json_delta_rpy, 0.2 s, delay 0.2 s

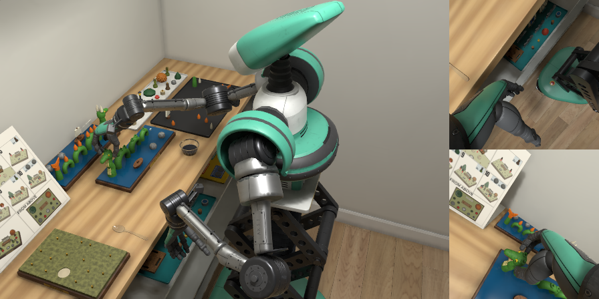R 572 99 124, 4 5 -100, 100 -1 4, 36, tips 15 21 125, 24 72 125, 6 72 125, -10 40 61, -22 40 55. L 181 268 -28, -61 10 -78, -74 26 61, 96, tips 15 12 123, 21 -106 124, 4 -106 125, -13 -107 122, -28 -104 102. Base. Camera -190 1032 1035, 27 -74 -62, -94 -35 1

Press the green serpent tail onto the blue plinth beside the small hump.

{"right": {"position": {"x": 0.5, "y": -19.4, "z": 20.3}, "rotation": {"roll": 0.0, "pitch": 0.0, "yaw": -1.5}, "grip": 0.35, "thumb": {"thumb_x": -0.1, "thumb_y": 1.5, "thumb_z": 0.0}, "index": {"index_x": 0.0, "index_y": -1.1, "index_z": 0.0}, "middle": {"middle_x": 0.0, "middle_y": -1.8, "middle_z": 0.2}, "ring": {"ring_x": 0.0, "ring_y": -0.1, "ring_z": 1.0}, "little": {"little_x": 0.2, "little_y": -0.8, "little_z": 1.7}}}
